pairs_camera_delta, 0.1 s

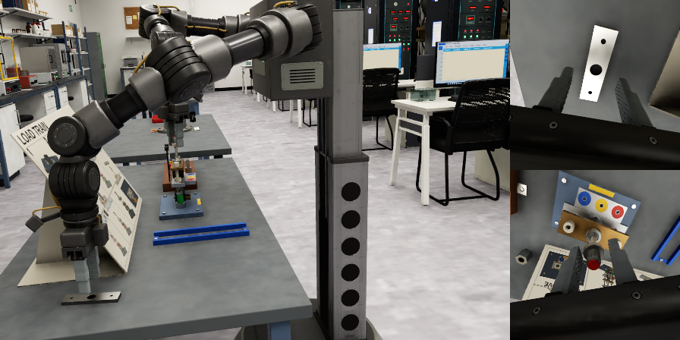R -241 -85 1436, 6 97 25, 65 15 -74, 33. L -331 219 943, 4 97 25, -3 -24 97, 55. Base. Camera 1242, -5 -97 -25

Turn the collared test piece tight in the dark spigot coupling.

R: position x=+1 y=+1 z=+1 rotation rx=-0.1 ry=-1.9 rz=-0.5 grip=+6 | L: position x=+0 y=+0 z=+0 | base forward=+0 left=+0 turn_left=+0.0
